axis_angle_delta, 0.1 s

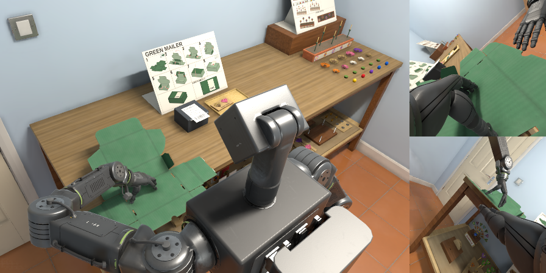R 252 -50 730, 33 16 -93, 83 41 37, 25, tips 47 87 62, 22 120 81, 4 129 85, -15 121 82, -33 103 72. L 494 51 814, 1 -1 -100, -6 100 -1, 81, tips 13 11 103, 18 -89 104, 3 -90 105, -11 -90 102, -24 -88 86. Base. Camera -186 364 1770, 56 -48 -67, -62 -79 5

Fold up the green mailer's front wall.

right position: 0.2 -0.1 -0.1; thumb: 0.0 0.0 0.0; index: 0.0 0.0 0.0; middle: 0.0 0.0 0.0; ring: 0.0 0.0 0.1
left position: 0.0 0.0 -0.7; rotation: 0.95 0.30 0.04 1.7; thumb: 0.0 0.0 0.0; index: 0.0 0.0 0.0; middle: -0.1 -0.1 0.1
base: 0.0 0.0 0.0
